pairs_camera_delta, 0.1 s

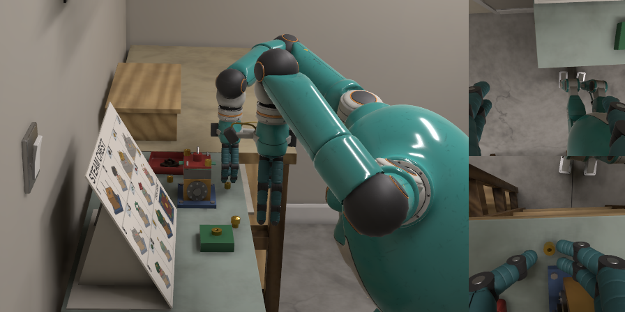R -16 45 1950, -3 93 37, 8 37 -93, 22, tips 0 -20 145, 12 19 147, -12 19 147. L 60 74 1385, -4 93 37, 4 -37 93, 126, tips 0 75 145, 12 -74 147, -12 -74 147. Camera 792, 4 -93 -36

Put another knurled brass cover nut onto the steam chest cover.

R: position x=+0 y=+3 z=+1 rotation rx=+0.0 ry=+0.1 rz=+0.1 grip=+1 thumb thumb_x=+0 thumb_y=+0 thumb_z=+0 index index_x=+0 index_y=+0 index_z=+0 middle middle_x=+0 middle_y=+0 middle_z=+0 | L: position x=+0 y=+0 z=+0
